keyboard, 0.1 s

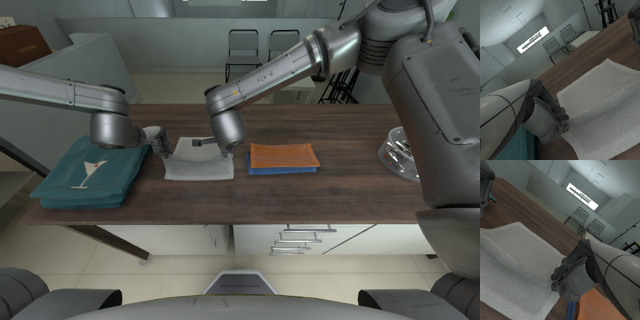R -55 438 426, -4 100 8, -6 -8 99, 0, tips 16 36 134, 25 51 135, 5 51 136, -11 51 131. L -277 439 423, 4 100 8, -2 8 -100, 0, tips 16 -35 133, 24 -50 134, 5 -51 135, -11 -51 131. Base. Head 0 49. Camera 1380, 0 75 66, 100 0 0

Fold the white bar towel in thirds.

R> r8 w1 L> a1 r8 w1
